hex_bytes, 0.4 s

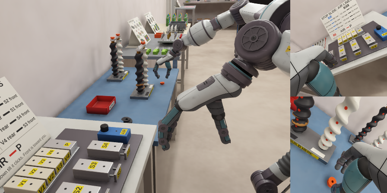R 106 594 1725, -2 100 2, -98 -2 19, 41, tips 21 27 153, 33 89 154, 8 89 155. L 108 335 505, 0 100 0, 100 0 0, 119, tips 22 14 152, 30 -130 154, 6 -130 154. Base. Camera 664, -1 40 92, 100 4 0

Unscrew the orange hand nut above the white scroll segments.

8A08F146281A7F5AFE93C8017F18007FE80C80080780D800800800800800800800000800800800800800800800800800800800800
